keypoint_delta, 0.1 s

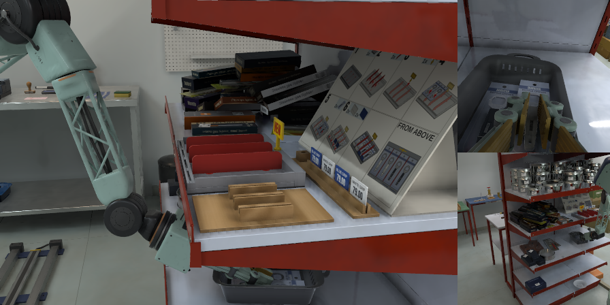R 75 553 835, 89 45 -4, -5 0 -100, 15. Base. Camera 599, 0 29 96, 100 0 0

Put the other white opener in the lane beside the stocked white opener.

R496470500499502485501502515 B500500500
